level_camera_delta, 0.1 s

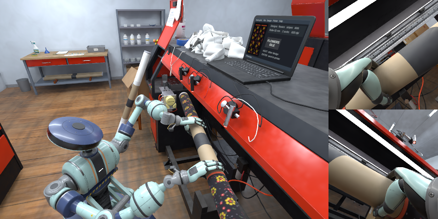R 235 656 603, 88 44 18, 44 -90 1, 74, tips 15 2 124, 21 91 127, 4 91 125, -13 92 122. L 207 661 937, 58 81 8, -81 58 -5, 78, tips 14 -8 124, 21 -105 124, 5 -96 126, -12 -97 122. Camera 1620, 0 47 88, 100 0 0

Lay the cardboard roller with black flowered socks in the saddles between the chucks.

R499496503500499499485t504533497i500489501m500492499r500495500 L497496499501500499485t498466493i502513504m500504500r500502501
